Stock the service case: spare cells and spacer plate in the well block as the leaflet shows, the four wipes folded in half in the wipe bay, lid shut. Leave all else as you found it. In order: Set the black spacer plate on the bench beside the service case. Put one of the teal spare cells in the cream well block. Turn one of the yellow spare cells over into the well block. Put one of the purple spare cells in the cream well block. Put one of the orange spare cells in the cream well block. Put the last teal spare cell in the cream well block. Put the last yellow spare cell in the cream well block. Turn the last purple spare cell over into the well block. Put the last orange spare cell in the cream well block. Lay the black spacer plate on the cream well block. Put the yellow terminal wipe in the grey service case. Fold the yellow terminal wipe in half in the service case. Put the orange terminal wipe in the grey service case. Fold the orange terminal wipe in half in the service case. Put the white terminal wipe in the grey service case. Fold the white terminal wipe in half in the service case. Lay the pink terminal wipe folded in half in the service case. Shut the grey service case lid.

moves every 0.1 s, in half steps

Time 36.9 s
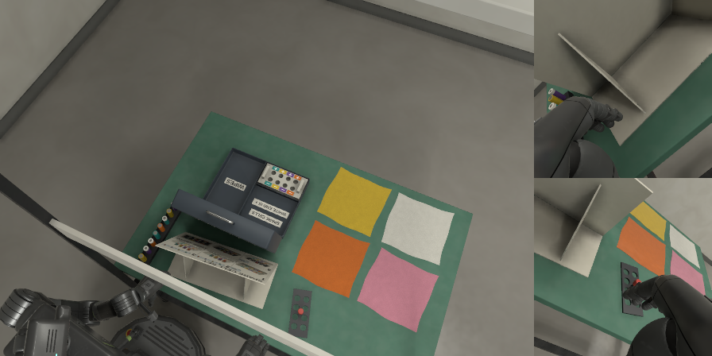C563 R488891284500600500553500585096t515488623i521606624m504606625r487607622l472604602e455798203 L402913341500600500447500415096t515512623i521394624m504394625r487393622l472396602e333920322

R500498503 L500500503
R503500506t500506501i500494501m500494500r500494500l500496502
R510504513t500511501i500489501m500488500r500488500l500491504
R522510523t500511501i500488501m500488500r500488500
R536514534t500512500i500488500m500488500r500488500
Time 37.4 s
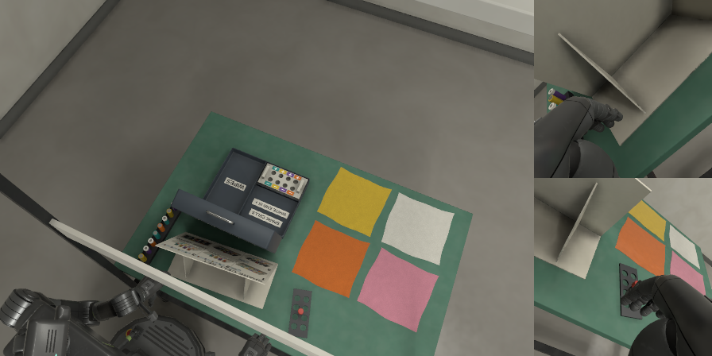C563 R491893288500600500553500585080t515499624i521594626m504595625r488595622l472596606e458800205 L402913341500600500447500415096t515512623i521394624m504394625r487393622l472396602e333920322

R548518543t500512500i500489500m500488500r500488500l501495503
R558522550t500508500i500495500m500493500r500494500l501492503
R562524554t500510500i500496500r500494500l501490503
R563524556t500502500m500498500r500498500l500493501
R563524556t500505500i500497500r500496500l500496500
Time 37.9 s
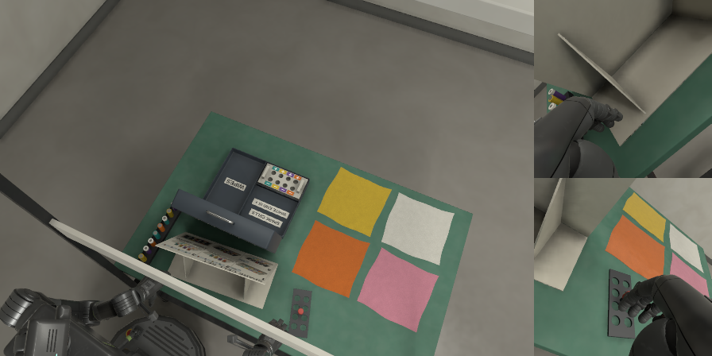C563 R508900301499600500553500585059t515511624i521584626m504585625r488584622l473585609e473817211 L402913341500600500447500415096t515512623i521394624m504394625r487393622l472396602e333920322

R563522556t501517498i500490499m500493499
R563522556t500501500i500499500m500499500
R563524553t500510499i500493500m500495500
R563524553t499491500i500503500m500501500e514644560
R563524556t500493500
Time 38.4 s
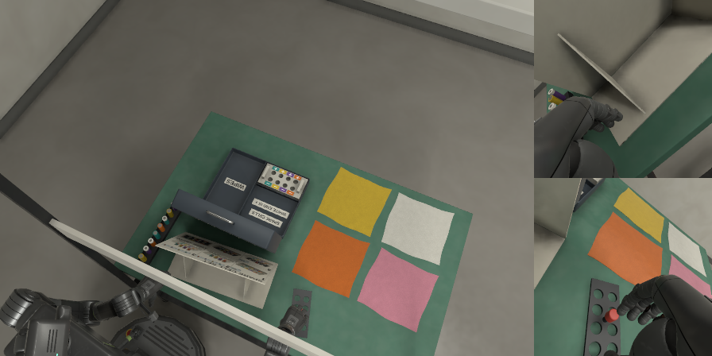C563 R526907315499600500553500585047t515518624i521579625m504581625r488582622l473584609e481856222 L402913341500600500447500415096t515512623i521394624m504394625r487393622l472396602e333920322

R556520554
R548518546
R536512534
R525508523
R513502513
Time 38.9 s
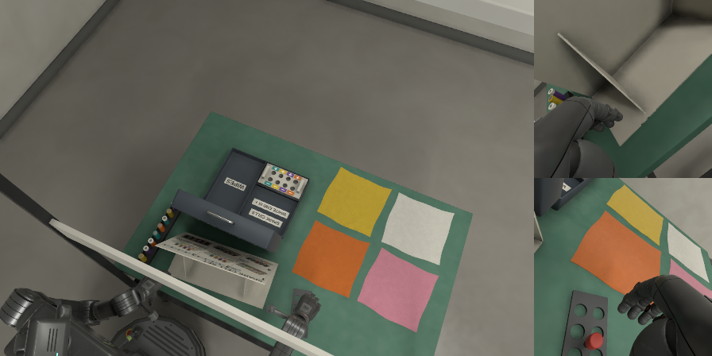C563 R536911325499600500552500585055t515512624i521582625m504582625r488582622l473584609e483869239 L402913341500600500447500415096t515512623i521394624m504394625r487393622l472396602e333920322

hold
L497498500
hold
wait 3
R499496501
hold
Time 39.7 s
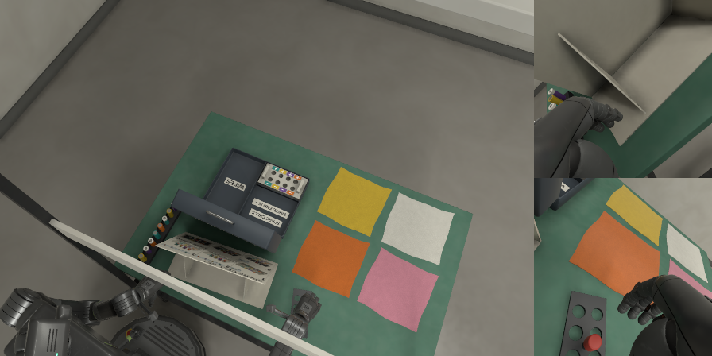C563 R537911325500600500553500585055t515512624i521582625m504582625r488582622l473584609e483870239 L402913341500600500447500415096t515512623i521394624m504394625r487393622l472396602e333920322

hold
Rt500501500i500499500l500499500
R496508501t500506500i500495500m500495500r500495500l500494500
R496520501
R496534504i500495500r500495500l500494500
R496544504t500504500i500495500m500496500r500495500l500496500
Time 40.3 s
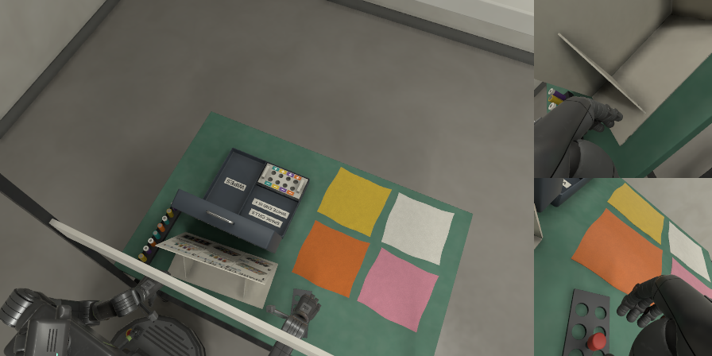C563 R536916325500600500553500585045t515517624i521577625m504578625r488578622l473578609e482871239 L402913341500600500447500415096t515512623i521394624m504394625r487393622l472396602e333920322

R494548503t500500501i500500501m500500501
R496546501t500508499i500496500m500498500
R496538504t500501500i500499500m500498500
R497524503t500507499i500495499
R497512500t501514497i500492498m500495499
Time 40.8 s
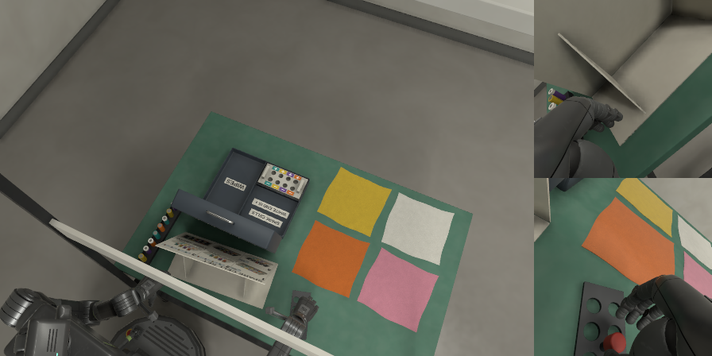C563 R535927326500600500553500585037t515521624i521573625m504575625r488574622l473576609e480876241 L402913341500600500447500415096t515512623i521394624m504394625r487393622l472396602e333920322

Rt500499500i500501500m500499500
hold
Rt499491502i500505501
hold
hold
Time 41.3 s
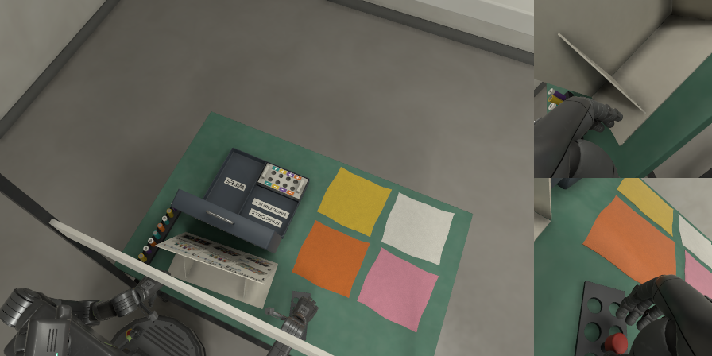C563 R535928326500600500553500585040t515518625i521573625m504573625r488574622l473576609e480876240 L402913341500600500447500415096t515512623i521394624m504394625r487393622l472396602e333920322

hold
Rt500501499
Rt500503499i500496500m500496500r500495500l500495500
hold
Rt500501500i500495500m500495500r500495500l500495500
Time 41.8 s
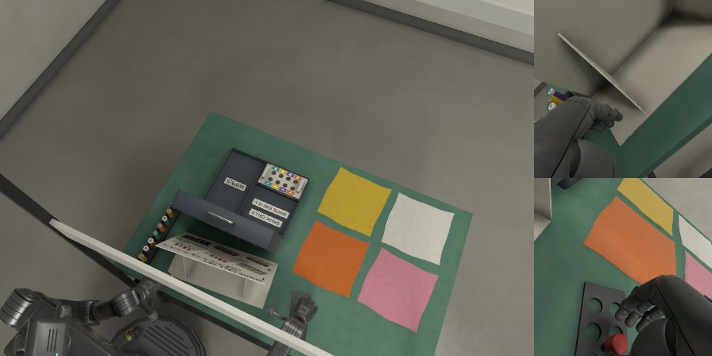C563 R535928326500600500553500585036t515519624i521570625m504570625r488570622l473571609e480876240 L402913341500600500447500415096t515512623i521394624m504394625r487393622l472396602e333920322

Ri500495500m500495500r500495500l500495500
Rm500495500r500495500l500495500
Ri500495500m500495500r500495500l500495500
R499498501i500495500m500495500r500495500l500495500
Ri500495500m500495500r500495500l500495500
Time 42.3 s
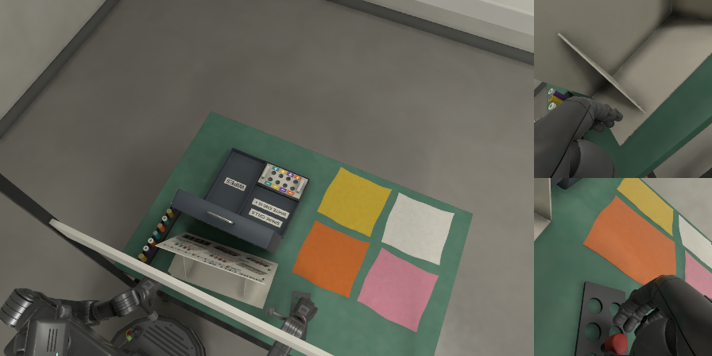C563 R535928326500600500553500585030t515519624i521563625m504563625r488563622l472565609e480876241 L402913341500600500447500415096t515512623i521394624m504394625r487393622l472396602e333920322

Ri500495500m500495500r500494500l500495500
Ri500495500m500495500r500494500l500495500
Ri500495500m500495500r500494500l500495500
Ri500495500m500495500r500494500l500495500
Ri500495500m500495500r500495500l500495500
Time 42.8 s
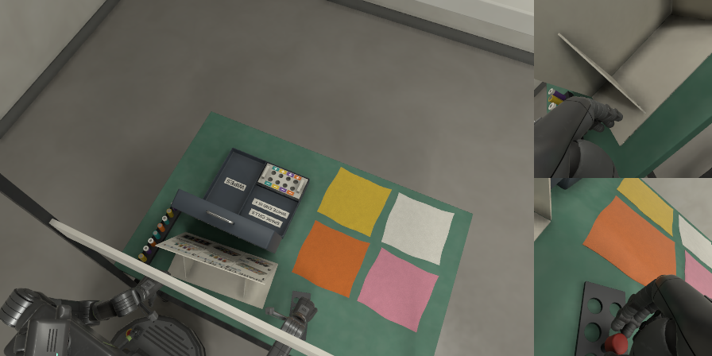C563 R535928326500600500553500585021t515519624i521555626m504555625r488553622l472556609e480876241 L402913341500600500447500415096t515512623i521394624m504394625r487393622l472396602e333920322

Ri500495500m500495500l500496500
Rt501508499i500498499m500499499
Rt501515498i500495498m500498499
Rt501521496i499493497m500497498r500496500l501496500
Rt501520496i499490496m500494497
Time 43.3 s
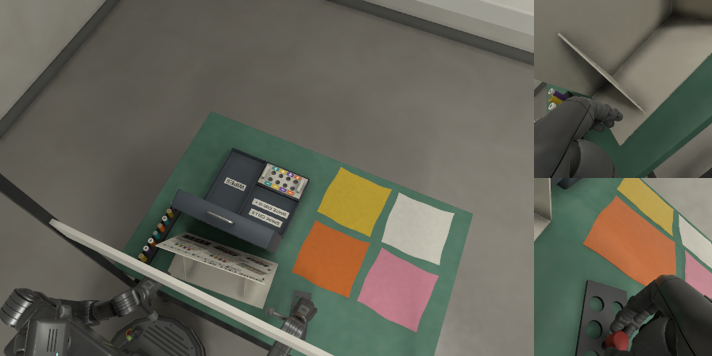C563 R535928326500600500553500585014t515524624i521553625m504554625r487550622l472552609e480876241 L402913341500600500447500415096t515512623i521394624m504394625r487393622l472396602e333920322

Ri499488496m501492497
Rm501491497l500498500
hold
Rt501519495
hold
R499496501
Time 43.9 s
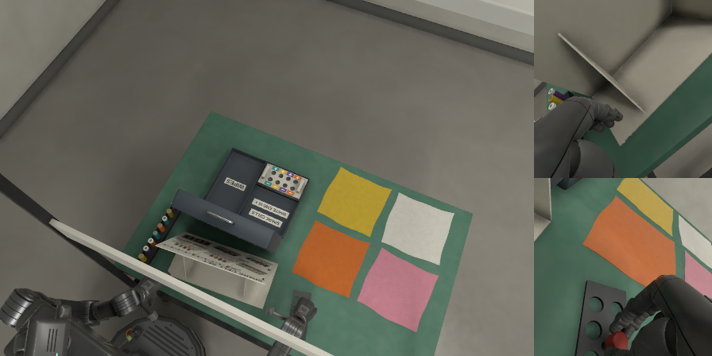C563 R535927326500600500553500585013t515524625i522552626m504553626r488547622l472549609e480876241 L402913341500600500447500415096t515512623i521394624m504394625r487393622l472396602e333920322

R499490501
R499476501
R499460501
R496450499
R490442493
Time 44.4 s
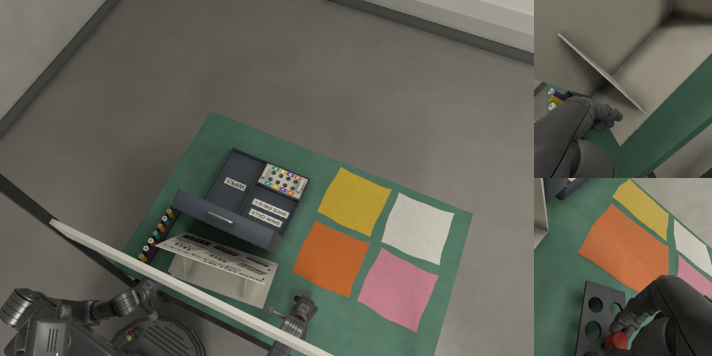C563 R535919326500600500553500585013t515524625i522552626m504553626r488547622l472549609e481873239 L402913341500600500447500415096t515512623i521394624m504394625r487393622l472396602e333920322

R483444483
R471452467
R458460454
R450468443
R441474440
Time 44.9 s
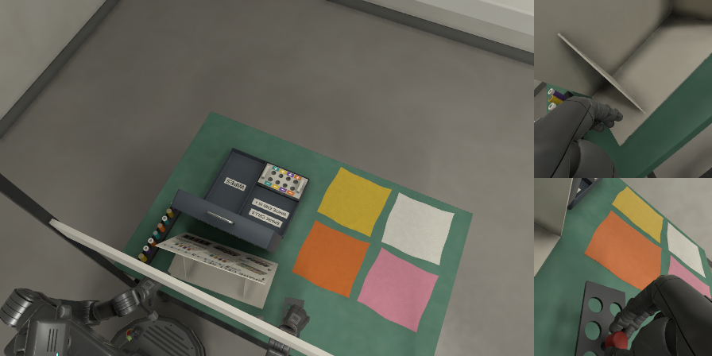C563 R525908314500600500553500585013t515524625i522552626m504553626r488547622l472549609e481861224 L402913341500600500447500415096t515512623i521394624m504394625r487393622l472396602e333920322

R437476444
R431480453e488324465
R423488461e480346486
R418492465m500491495
R415496471499500501500
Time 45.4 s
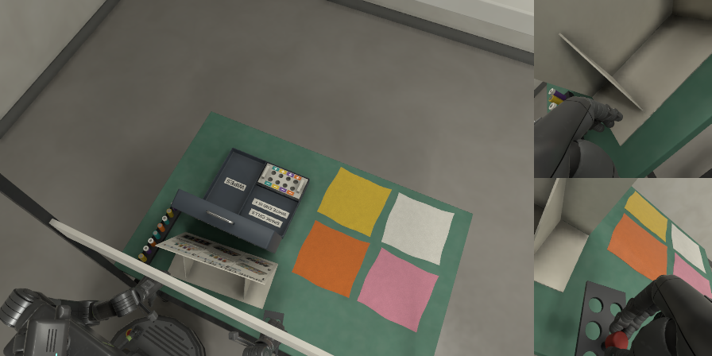C563 R505904302501600500553500585013t515524625i522552626m504553626r488547622l472549609e476822214 L402913341500600500447500415096t515512623i521394624m504394625r487393622l472396602e332919322

R420500475
R427500479
R439498484
R459498490
R476500496
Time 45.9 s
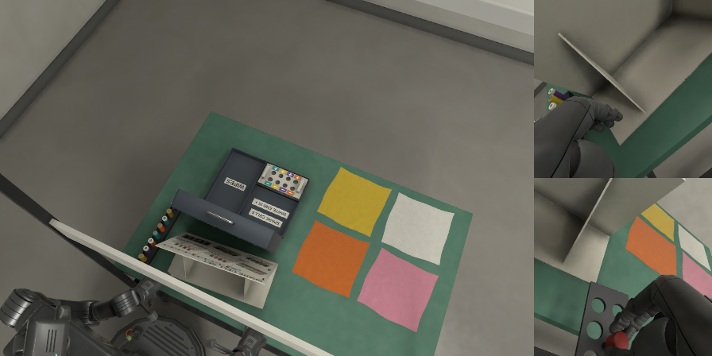C563 R489905297500600500553500585013t515524625i522551626m503553626r488547622l472549609e471815210 L402913341500600500447500415096t515512623i521394624m504394625r487393622l472396602e332919322

R490500501
R497498503
hold
hold
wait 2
R500500503
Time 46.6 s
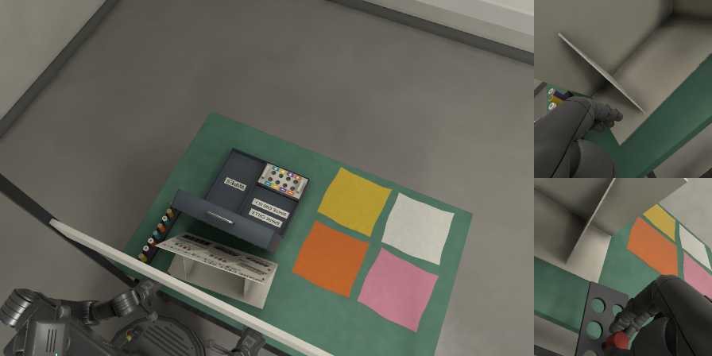C563 R488905297500600500553500585013t515524625i522551626m503553626r488547622l472549609e471815210 L402913341500600500447500415096t515512623i521394624m504394625r487393622l472396602e332919322

Rt499518495
hold
R499498504m502490494
hold
hold
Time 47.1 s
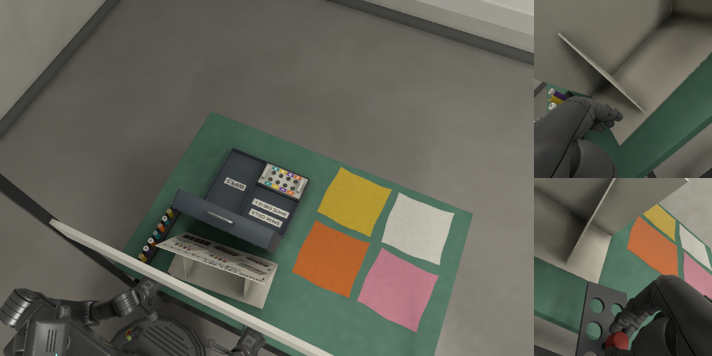C563 R488905297500600500553500585013t515524624i522551626m504553626r488547622l472549609e471815210 L402913341500600500447500415096t515512623i521394624m504394625r487393622l472396602e332919322

B497502500
Rm500491495 B491508500
B483515500
R492494500 B476521500
B469526499
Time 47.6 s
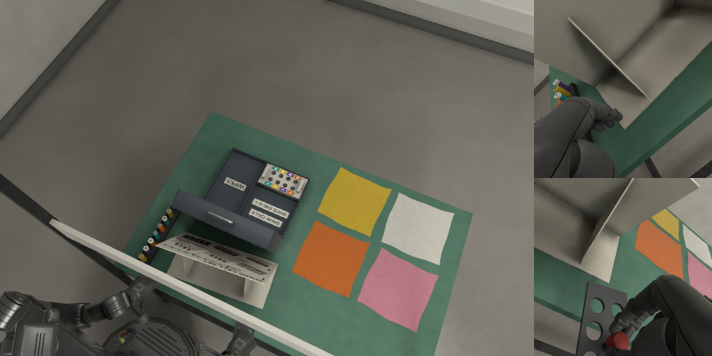C563 R478905294500600499553501585013t514524624i522551626m504553626r488547622l472549609e463815207 L391913338500600500447500415096t515512623i521394624m504394625r487393622l472396602e324920319

B463531499
B458536499
B455539500
B452541500
B450543499
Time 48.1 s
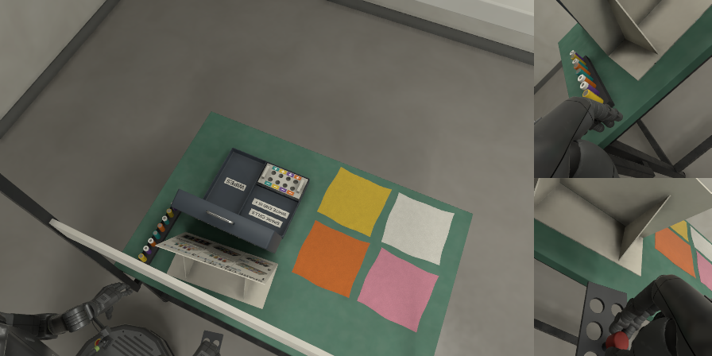C563 R447905284500600500553500585013t514524624i522551626m504553626r488547622l472549609e433815198 L361913328500600500447500415096t515512623i521394624m504394625r487393622l472396602e295919310

B449544499
B449544499
Rt501519496m501490495 B450542500
B453540500
B458536499
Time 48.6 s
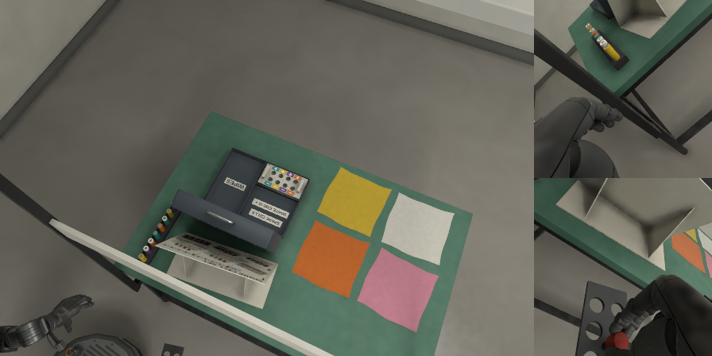C563 R413905272500600500553500585013t515524625i522551626m505553626r488547622l472549609e399815186 L326913317500600500447500415096t515512623i521394624m504394625r487393622l472396602e260919299

B462533499
B468527500
B474522500
B482516500
B489510500
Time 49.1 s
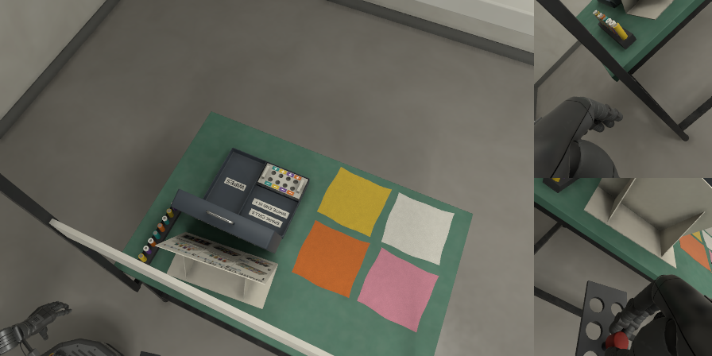C563 R394905266500600500553500585013t515524625i522551626m505553626r488547622l472549609e378815180 L308913311500600500447500415096t515512623i521394624m504394625r487393622l472396602e240919293

B496504499
B499503497
B501507492
B501514486
B500520481
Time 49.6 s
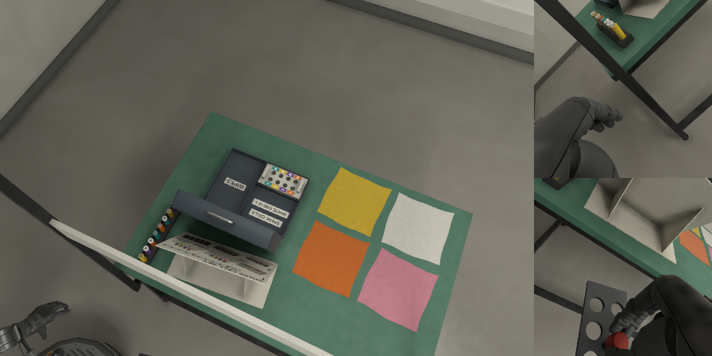C563 R392905265499600500556500583013t515524625i522551626m505553626r488547622l472549609e372815179 L307913312500600500444500417096t515512623i521394624m504394625r487393622l472396602e237919295

B500525476
B500529471
B501534466
Rt502519495 B501539461
B502542457
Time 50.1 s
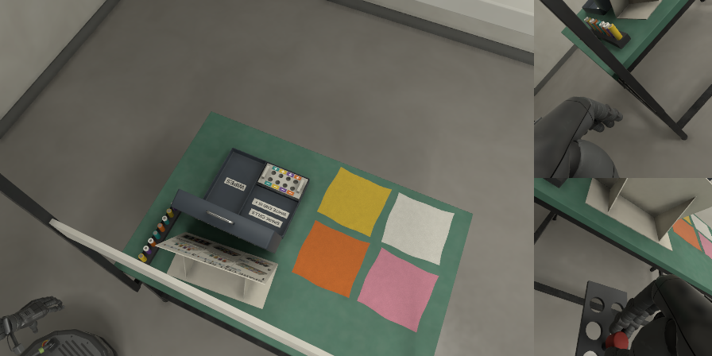C563 R377905259500600500566500575013t515524625i522551626m505553626r488547622l472549609e349815176 L299913317500600500434500425096t515512623i521394624m504394625r487393622l472396602e228919307

B502546453
B503551449
B503555446
B503559442
B503562438
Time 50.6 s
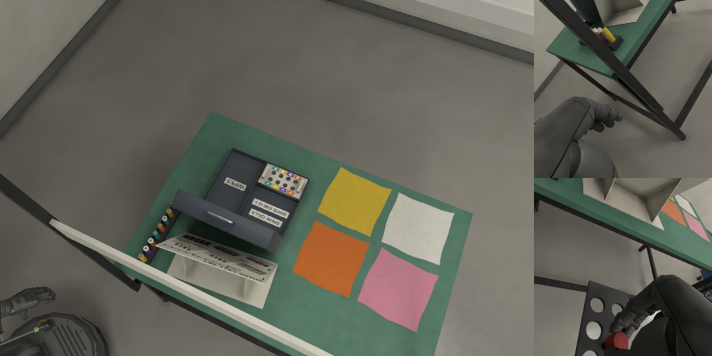C563 R352905254500600500580500560013t515524625i522551626m505553626r488547622l472549609e310815178 L288913327500600500420500440096t515512623i521394624m504394625r487393622l472396602e217919331

B504564436
B504566434
B504569431
B505570429
B505571428
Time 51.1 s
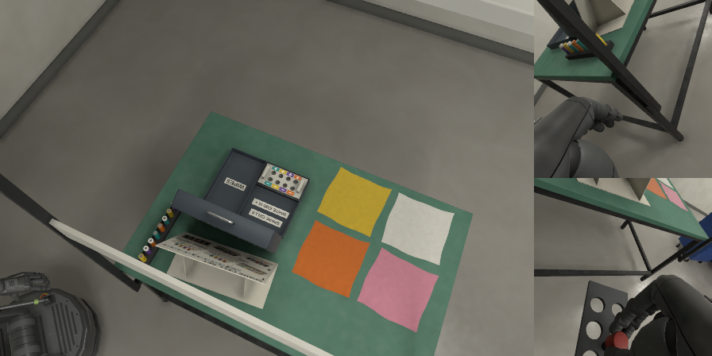C563 R321905254500600500593500537013t515524625i522551626m505553626r488547622l472549609e261815192 L278913341500600500407500463096t515512623i521394624m504394625r487393622l472396602e211919364

B505572427
B505573427
B505573427
B505573427
B505572428
